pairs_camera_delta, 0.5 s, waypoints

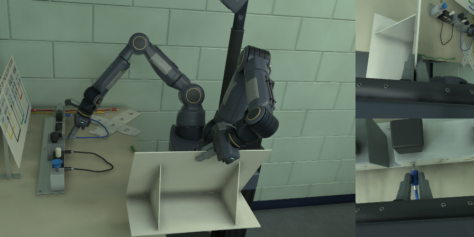R -495 80 1823, -52 81 26, -24 -44 87, 13. L 67 113 1167, -72 46 52, -13 -83 55, 3. Base. Camera 1788, 10 -90 -42

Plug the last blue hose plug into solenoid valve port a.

R: position x=-19 y=-1 z=-6 grip=-13 | L: position x=+1 y=-1 z=+0 rotation rx=+0.3 ry=+0.0 rz=+0.1 grip=-3 | base forward=+0 left=+0 turn_left=+0.0
